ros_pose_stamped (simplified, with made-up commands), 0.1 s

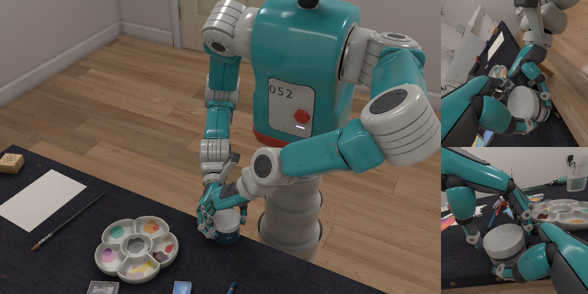R 281 -34 20, 37 83 -42, 92 -40 3, 43, tips 10 5 82, 15 57 83, 5 57 83, -7 28 37, -14 27 34. L 280 -32 46, 0 -1 -100, -24 97 -1, 46, tips 10 -3 82, 14 -59 83, 2 -59 82, -9 -54 80, -19 -56 72. Camera 805 245 661, -69 -38 -61, -48 88 -1
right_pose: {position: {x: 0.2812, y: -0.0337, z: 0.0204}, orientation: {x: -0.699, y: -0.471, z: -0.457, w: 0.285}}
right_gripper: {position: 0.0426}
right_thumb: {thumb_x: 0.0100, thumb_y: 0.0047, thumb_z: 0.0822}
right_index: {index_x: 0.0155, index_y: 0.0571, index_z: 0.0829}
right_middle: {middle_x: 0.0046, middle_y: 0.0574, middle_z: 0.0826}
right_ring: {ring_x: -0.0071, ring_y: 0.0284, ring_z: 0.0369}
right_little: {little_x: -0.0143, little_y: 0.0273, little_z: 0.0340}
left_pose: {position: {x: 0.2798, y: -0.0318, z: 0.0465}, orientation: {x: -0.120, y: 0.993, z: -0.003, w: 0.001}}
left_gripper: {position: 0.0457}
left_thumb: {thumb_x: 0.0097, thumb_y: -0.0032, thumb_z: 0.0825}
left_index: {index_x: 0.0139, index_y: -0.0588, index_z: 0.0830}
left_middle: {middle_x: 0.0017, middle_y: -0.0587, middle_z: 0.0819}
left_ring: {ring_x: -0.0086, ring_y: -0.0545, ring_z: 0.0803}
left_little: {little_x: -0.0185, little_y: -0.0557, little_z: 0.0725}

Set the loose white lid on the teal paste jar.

right_pose: {position: {x: 0.2808, y: -0.0335, z: 0.0200}, orientation: {x: -0.699, y: -0.473, z: -0.455, w: 0.284}}
right_gripper: {position: 0.0279}
right_thumb: {thumb_x: 0.0120, thumb_y: 0.0426, thumb_z: 0.0692}
right_index: {index_x: 0.0141, index_y: 0.0383, index_z: 0.0800}
right_middle: {middle_x: 0.0032, middle_y: 0.0394, middle_z: 0.0776}
right_ring: {ring_x: -0.0068, ring_y: 0.0282, ring_z: 0.0370}
right_little: {little_x: -0.0137, little_y: 0.0265, little_z: 0.0341}
left_pose: {position: {x: 0.2829, y: -0.0330, z: 0.0531}, orientation: {x: -0.163, y: 0.987, z: 0.001, w: -0.001}}
left_gripper: {position: 0.0496}
left_thumb: {thumb_x: 0.0097, thumb_y: -0.0002, thumb_z: 0.0825}
left_index: {index_x: 0.0139, index_y: -0.0618, index_z: 0.0830}
left_middle: {middle_x: 0.0017, middle_y: -0.0617, middle_z: 0.0819}
left_ring: {ring_x: -0.0086, ring_y: -0.0585, ring_z: 0.0803}
left_little: {little_x: -0.0185, little_y: -0.0587, little_z: 0.0725}
